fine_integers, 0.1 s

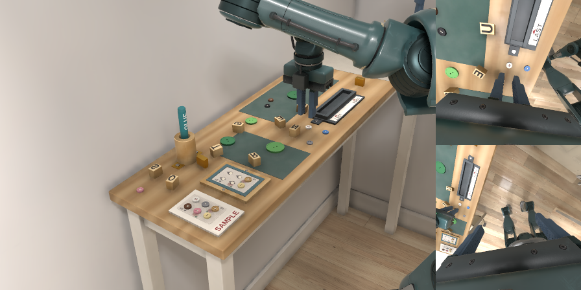R 347 63 1177, 0 0 -100, 0 -100 0, 110. L 368 353 936, -1 -1 -100, -64 -76 1, 19. Base. Camera -677 561 1508, 85 1 -53, -2 -100 -6
34654,6309,117717,-31413,2,-10,11000,36793,35303,93631,29430,-10754,-75,1855,0,0,0

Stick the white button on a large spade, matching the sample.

34648,6299,117717,-31408,0,-2,11000,37931,34408,93517,29411,-10746,-8,1855,20,-8,3
